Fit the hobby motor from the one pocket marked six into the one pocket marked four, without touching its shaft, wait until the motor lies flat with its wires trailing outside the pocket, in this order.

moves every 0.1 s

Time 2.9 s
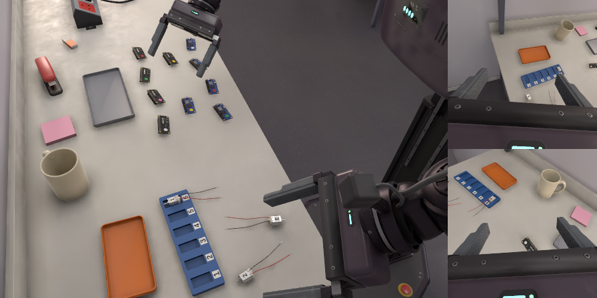C549 R471633423456560432411482541110e556598522 L511608302425565513507488599110e632588278

R501499501500500500460 L502499500
R501502497500502499460
R501506490501504498460
R500512481501507496500
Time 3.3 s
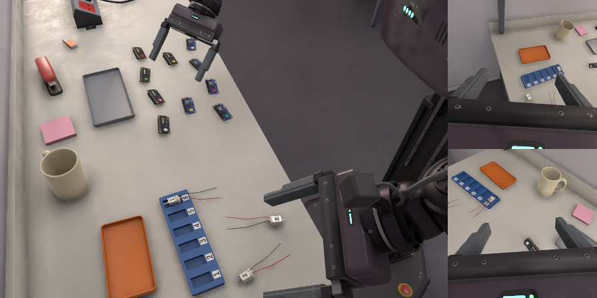C549 R471636420455561435412483545099e554600521 L511608302425565513507488599110e632587278

R499516473502510495460 L501500500
R499520467502513494460
R499522464502515493460
R500524462503515492469
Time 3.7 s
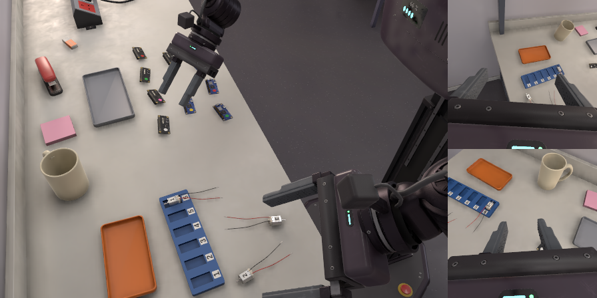C549 R470645405450568447422491562041e546614507 L511608302425565513507488599110e632588278

R500524461503515492500
R501524461503515492500
R501525462503515492500e487523447
R500525463502515493500e491519447
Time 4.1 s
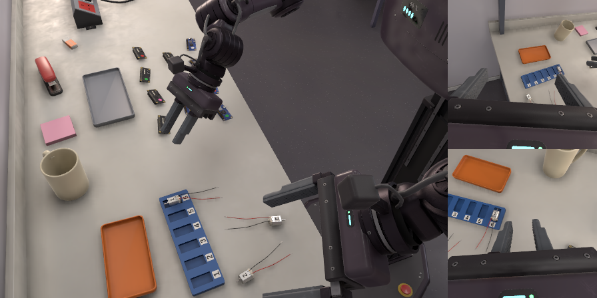C549 R470657387448576461437497578032e538625485 L511608302425565513507488599110e632587278

R500526464502515493500
R501525466503515493500
R501523469502514493500
R500520475501511494500
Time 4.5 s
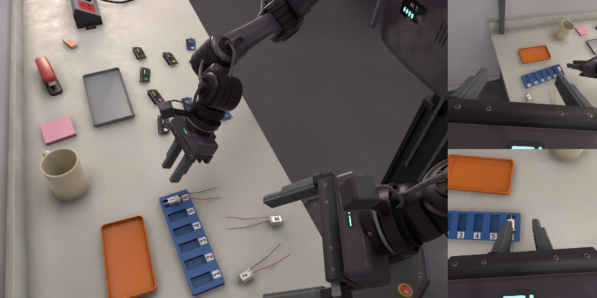C549 R469668372450583475455499589032e534629464 L511609302425565513507488599110e632588278

R500517482501509496500 L502499502
R501512487501507497500
R501507492501504498500
R501504496500502499500
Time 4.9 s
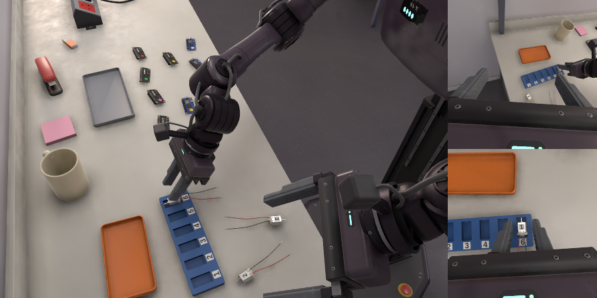C549 R469673366452586481463499593032e533629454 L511608302425565513507488599110e632587278

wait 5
R501499502
hold
hold
hold
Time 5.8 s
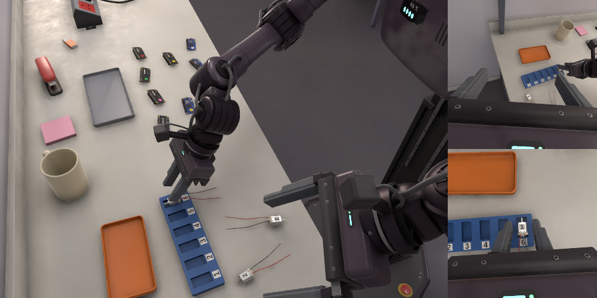C549 R469673366452586481463500593032e534629454 L511608302425565513507488599110e632587278

R500503501
R500508500
R500511500
R500511501
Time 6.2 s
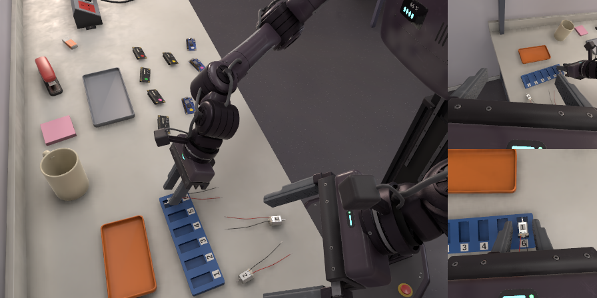C549 R469676365452586481463500593032e533628454 L511609302425565513507488599110e632587278

R500509501
R501506501
R501504501
R501503501
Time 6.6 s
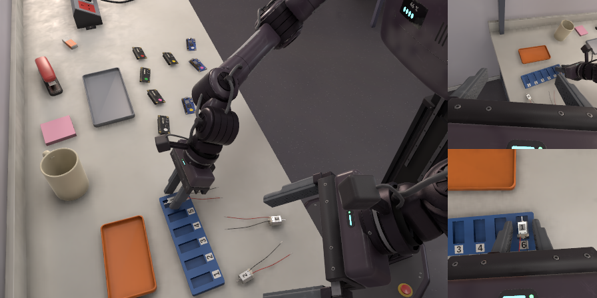C549 R469680365452586481463500593032e533628455 L511608302425565513507488599110e632587278

hold
hold
hold
R500499502500501500481
hold
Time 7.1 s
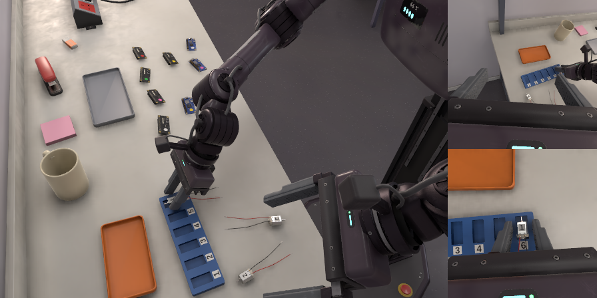C549 R469680366452586482464500593032e533628455 L511608302425565513507488599110e632587278

R501499501
hold
hold
hold
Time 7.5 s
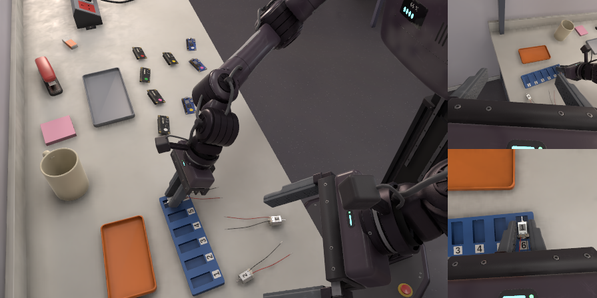C549 R469680365452586482464500593018e533628455 L511608302425565513507488599110e632587278

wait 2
R501497501500499500492
R501493501
R501491500
R502492497
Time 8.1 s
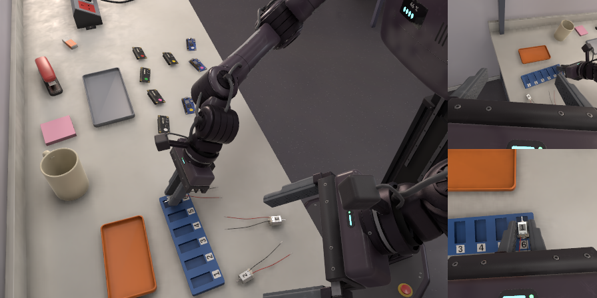C549 R469678365452586481463500593018e533628455 L511608302425565513507488599110e632587278

R505494492
R508495485
R510497478
R511499475
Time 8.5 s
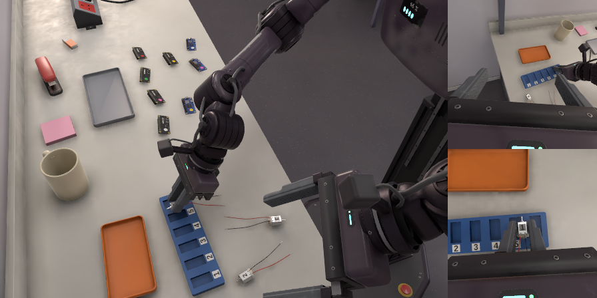C549 R472677358452586481463500593018e532627449 L511608302425565513507488599110e632587278

R511499476
R510501480
R507502486
R505502493
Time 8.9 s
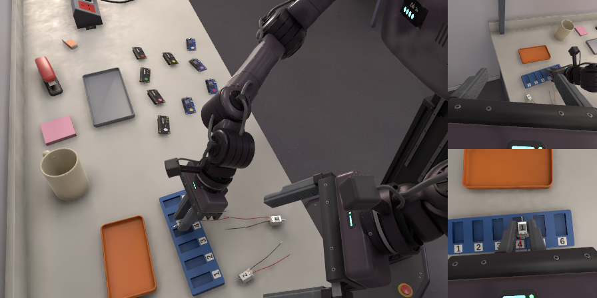C549 R476677349452586482463499593018e532626442 L511609302425565513507488599110e632587278

R503501497
hold
hold
hold
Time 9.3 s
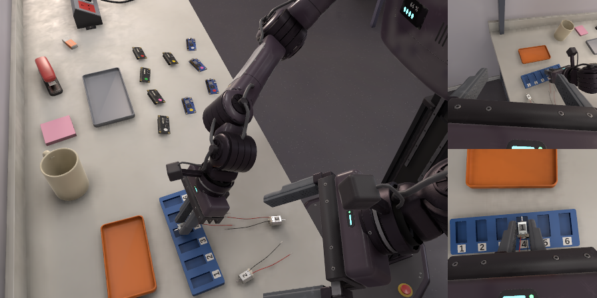C549 R476678348452586481463500593018e532626441 L511608302425565513507488599110e632587278

hold
R501501501
R501503501
R500503501
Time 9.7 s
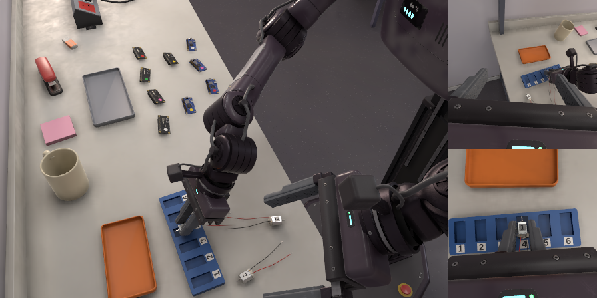C549 R476679348452586481463500593018e532625441 L511608302425565513507488599110e632587278

R500503502
R501503502
R501502501
hold
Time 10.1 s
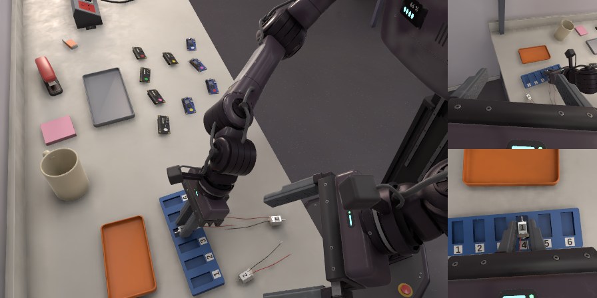C549 R476680348452586481463500593018e532625441 L511608302425565513507488599110e632587278

hold
R501499502500500500522
hold
hold
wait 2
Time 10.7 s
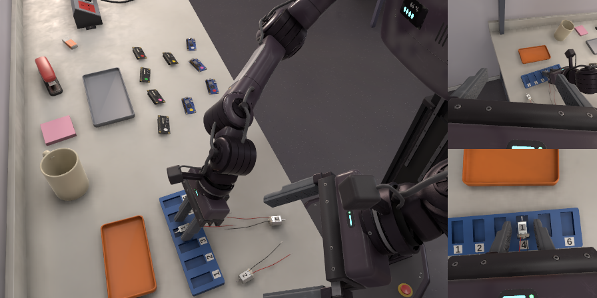C549 R476680348452586481463500593040e532625441 L511608302425565513507488599110e632587278

hold
R500498501
R500493501
R501486501499500501500e503502499
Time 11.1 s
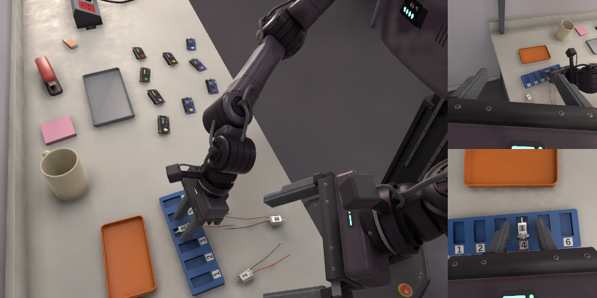C549 R476678348452586481463500593040e532625441 L511609302425565513507488599110e632587278

R503476501
R504467503499500502500
R505462503499500503500
R506465504499501502500
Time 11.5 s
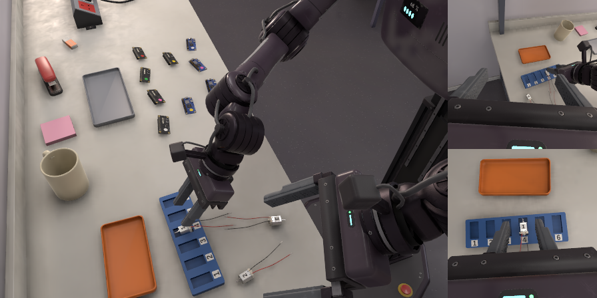C549 R478664348449584480463500593040e534627442 L511608302425565513507488599110e632587278

R506472503499500502500
R505481503
R503491502
R502497501
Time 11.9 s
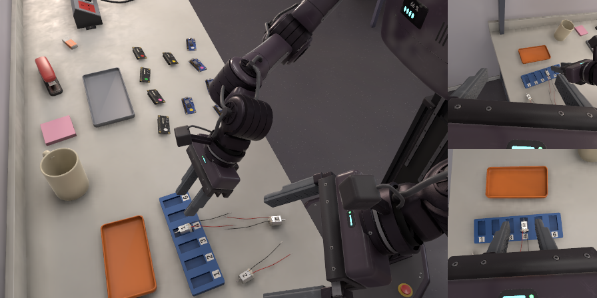C549 R479657349448583479463500593040e536628441 L511608302425565513507488599110e632587278

hold
hold
hold
hold
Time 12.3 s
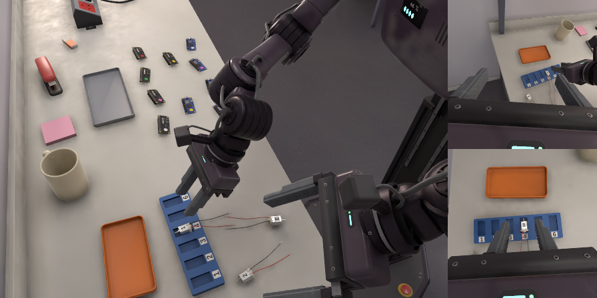C549 R479657349448583479463500593040e536628441 L511608302425565513507488599110e632587278

hold
hold
hold
hold
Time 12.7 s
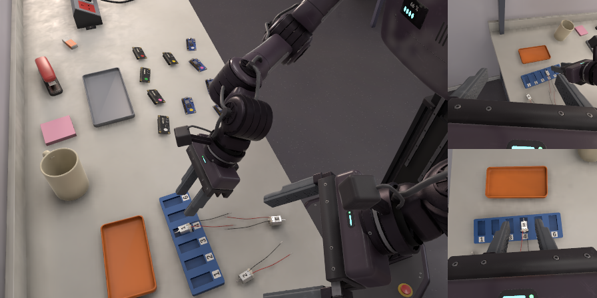C549 R479657349448583479463500593040e536628441 L511609302425565513507488599110e632587278

hold
hold
hold
hold
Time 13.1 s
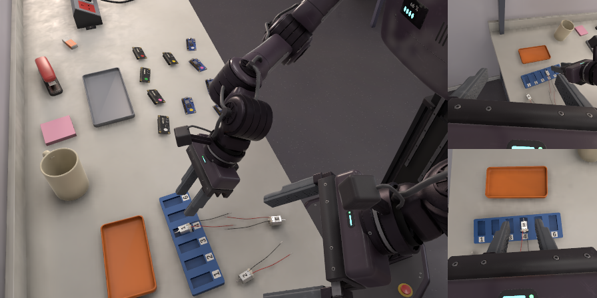C549 R479657349448583479463500593040e536628441 L511608302425565513507488599110e632587278

hold
hold
hold
hold
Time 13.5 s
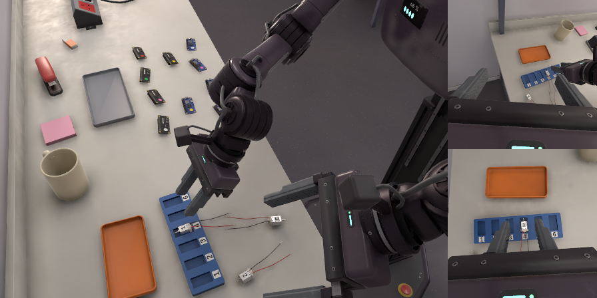C549 R479657349448583479463500593040e536628441 L511608302425565513507488599110e632587278

hold
hold
hold
hold
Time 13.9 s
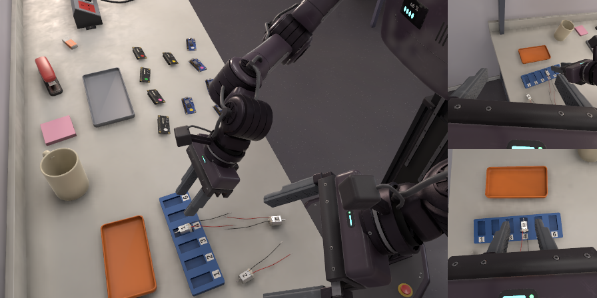C549 R479657349448583479463500593040e536628441 L511608302425565513507488599110e632587278

hold
hold
hold
hold
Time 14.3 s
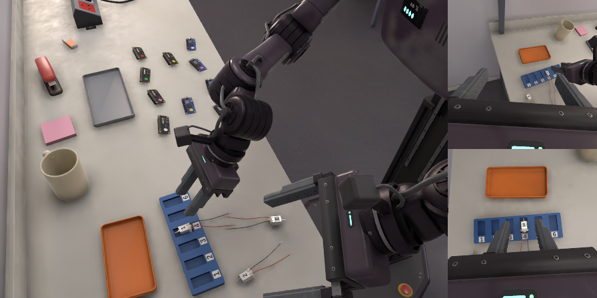C549 R479657349448583479463500593040e536628441 L511608302425565513507488599110e632587278

done
